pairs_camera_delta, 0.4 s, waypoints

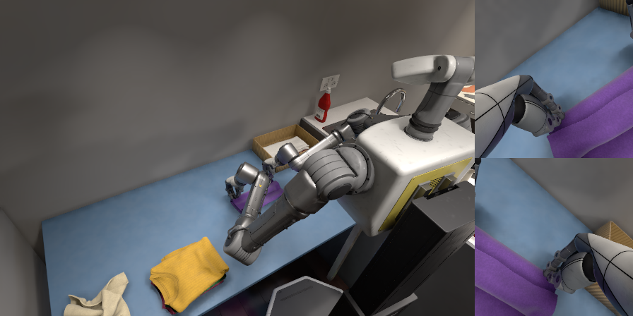R 166 108 1470, 5 84 54, -59 -41 69, 0, tips 19 53 132, 28 56 136, 6 51 133, -11 55 132. L -2 184 1370, 5 84 54, 59 41 -69, 0, tips 19 -51 132, 28 -54 135, 6 -51 133, -11 -55 131. Base. Camera 1081, 5 -75 -66

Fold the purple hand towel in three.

R: position x=-1 y=+12 z=+11 rotation rx=+0.1 ry=+0.0 rz=+0.1 thumb thumb_x=+1 thumb_y=+17 thumb_z=-8 index index_x=-7 index_y=-16 index_z=-7 middle middle_x=+0 middle_y=-2 middle_z=-1 ring ring_x=+0 ring_y=-4 ring_z=+0 | L: position x=-1 y=+12 z=+10 rotation rx=+0.2 ry=+0.0 rz=+0.0 grip=+1 thumb thumb_x=+2 thumb_y=-19 thumb_z=-10 index index_x=-7 index_y=+16 index_z=-7 middle middle_x=+0 middle_y=+6 middle_z=-2 ring ring_x=+0 ring_y=+4 ring_z=+0 | base forward=+0 left=+0 turn_left=+0.0
